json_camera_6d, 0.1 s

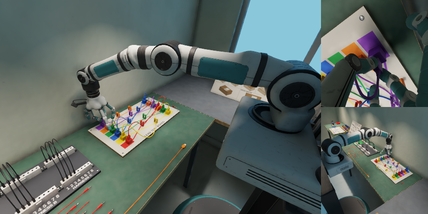R -319 66 877, 4 83 56, 56 -48 68, 40, tips 0 -4 144, 74 -24 147, -2 21 147, -34 46 147, -112 -36 129. Base. Camera 1367, 7 -84 -54
{"arm": {"position": [-0.319, 0.066, 0.877], "rotation": [-0.829, -0.289, 0.479, 0.559, -0.481, 0.675], "gripper": 0.040, "thumb": [0.000, -0.004, 0.144], "index": [0.074, -0.024, 0.147], "middle": [-0.002, 0.021, 0.147], "ring": [-0.034, 0.046, 0.147], "little": [-0.112, -0.036, 0.129]}, "base": [0.000, 0.000, 0.000]}

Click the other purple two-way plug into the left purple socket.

{"arm": {"position": [-0.318, 0.069, 0.879], "rotation": [-0.832, -0.286, 0.476, 0.554, -0.483, 0.678], "gripper": 0.025, "thumb": [0.000, 0.007, 0.137], "index": [0.074, -0.024, 0.147], "middle": [-0.002, -0.001, 0.138], "ring": [-0.034, 0.047, 0.146], "little": [-0.111, -0.036, 0.130]}, "base": [0.000, 0.000, 0.000]}
